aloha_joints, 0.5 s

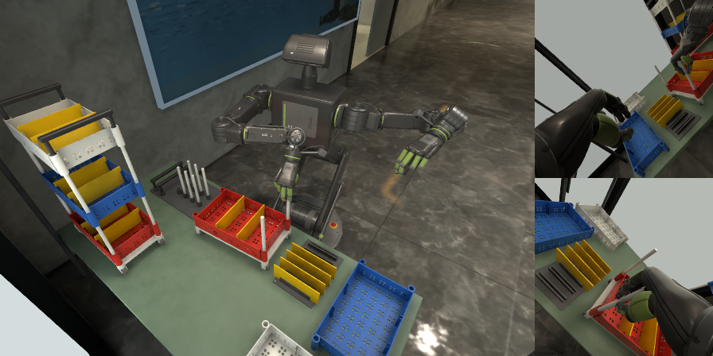R joints 89 1 -87 107 51 -99 95, 406 110 239, 3 -1 -100, 99 12 3, 3, tips 15 37 124, 24 55 125, 6 56 125, -10 43 56, -22 42 51. L joints 103 123 -70 117 127 -67 -29, 282 453 402, 35 -17 -92, -83 40 -39, 16, tips 15 -31 124, 24 -62 125, 6 -62 125, -10 -40 66, -21 -39 59. Torso joints 287. Base. Camera 1128 451 1002, -66 -39 -64, -50 87 -2
[1.792, 2.147, -1.219, 2.040, 2.212, -1.172, -0.501, 0.17, 0.015, -0.031, 0.124, 0.024, -0.062, 0.125, 0.006, -0.062, 0.125, -0.010, -0.040, 0.066, -0.021, -0.039, 0.059, 1.558, 0.015, -1.518, 1.859, 0.898, -1.723, 1.649, 0.03, 0.015, 0.037, 0.124, 0.024, 0.055, 0.125, 0.006, 0.056, 0.125, -0.010, 0.043, 0.056, -0.022, 0.042, 0.051, 0.287, 0.000, 0.000, 0.000]

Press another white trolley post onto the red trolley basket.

[1.792, 2.146, -1.220, 2.038, 2.212, -1.172, -0.501, 0.18, 0.015, -0.030, 0.124, 0.024, -0.063, 0.125, 0.006, -0.062, 0.125, -0.010, -0.040, 0.066, -0.021, -0.039, 0.059, 1.511, 0.016, -1.565, 1.852, 0.843, -1.692, 1.664, 0.00, 0.015, 0.047, 0.121, 0.022, 0.050, 0.123, 0.006, 0.050, 0.122, -0.010, 0.044, 0.055, -0.021, 0.042, 0.051, 0.286, 0.000, 0.000, 0.000]
